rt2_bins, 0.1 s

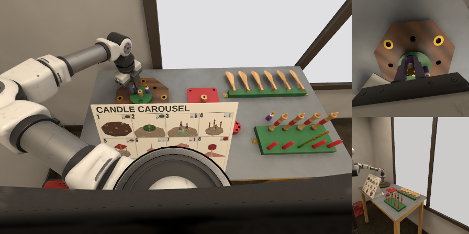R 728 170 76, 0 1 -100, 81 -59 0, 18. Base. Head -2 60. Camera 237 -2 661, 50 -2 -87, -3 -100 0

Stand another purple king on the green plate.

0 128 128 125 128 128 128 254 128 128 128 128 128
